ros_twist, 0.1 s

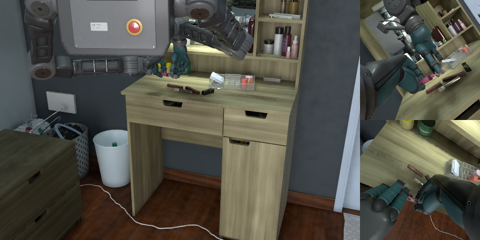R 521 -116 856, -47 25 -84, 76 -36 -54, 10, tips 16 33 124, 23 58 126, 7 58 125, -10 43 56. L 542 -59 858, 56 -30 -77, -68 37 -64, 10, tips 14 -34 125, 23 -59 125, 5 -59 125, -10 -43 56. Base. Camera -1292 -291 1417, 92 7 -40, 8 -100 0

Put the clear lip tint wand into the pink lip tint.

right_twist: {linear: {x: 0.013, y: 0.006, z: 0.010}, angular: {x: 0.00, y: 0.00, z: 0.00}}
right_gripper: {position: 0.000}
right_thumb: {thumb_x: 0.000, thumb_y: 0.000, thumb_z: 0.000}
right_index: {index_x: 0.000, index_y: 0.000, index_z: 0.000}
right_middle: {middle_x: 0.000, middle_y: 0.000, middle_z: 0.000}
right_ring: {ring_x: 0.000, ring_y: 0.000, ring_z: 0.000}
left_twist: {linear: {x: 0.000, y: 0.000, z: 0.000}, angular: {x: 0.00, y: 0.00, z: 0.00}}
left_gripper: {position: 0.000}
left_thumb: {thumb_x: 0.000, thumb_y: 0.000, thumb_z: 0.000}
left_index: {index_x: 0.000, index_y: 0.000, index_z: 0.000}
left_middle: {middle_x: 0.000, middle_y: 0.000, middle_z: 0.000}
left_ring: {ring_x: 0.000, ring_y: 0.000, ring_z: 0.000}
cmd_vel: {linear: {x: 0.000, y: 0.000}, angular: {z: 0.00}}
